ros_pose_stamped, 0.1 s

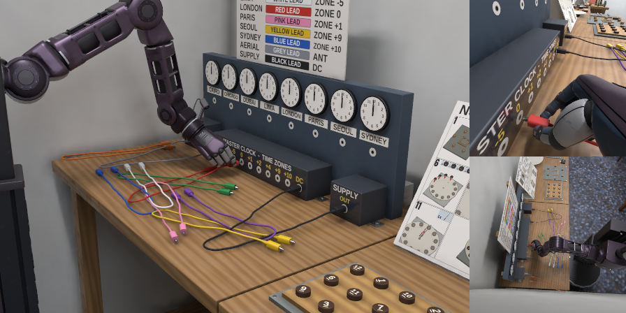R 57 -641 30, 10 -59 -80, -99 -16 0, 3, tips 13 28 104, 13 49 105, 5 38 54, -8 36 48, -18 35 44. Base. Camera -1225 -128 492, 88 -36 -31, -38 -93 0
pose: {position: {x: 0.0575, y: -0.6410, z: 0.0305}, orientation: {x: 0.722, y: -0.615, z: 0.240, w: 0.205}}
gripper: {position: 0.0031}
thumb: {thumb_x: 0.0131, thumb_y: 0.0279, thumb_z: 0.1039}
index: {index_x: 0.0132, index_y: 0.0494, index_z: 0.1053}
middle: {middle_x: 0.0053, middle_y: 0.0378, middle_z: 0.0538}
ring: {ring_x: -0.0085, ring_y: 0.0358, ring_z: 0.0481}
little: {little_x: -0.0184, little_y: 0.0350, little_z: 0.0439}
base: {forward: 0.0000, left: 0.0000, turn_left: 0.000}

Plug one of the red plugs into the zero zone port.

pose: {position: {x: 0.0595, y: -0.6471, z: 0.0308}, orientation: {x: 0.722, y: -0.615, z: 0.240, w: 0.205}}
gripper: {position: 0.0000}
thumb: {thumb_x: 0.0140, thumb_y: 0.0339, thumb_z: 0.1022}
index: {index_x: 0.0142, index_y: 0.0422, index_z: 0.1027}
ring: {ring_x: -0.0085, ring_y: 0.0358, ring_z: 0.0490}
little: {little_x: -0.0175, little_y: 0.0342, little_z: 0.0445}
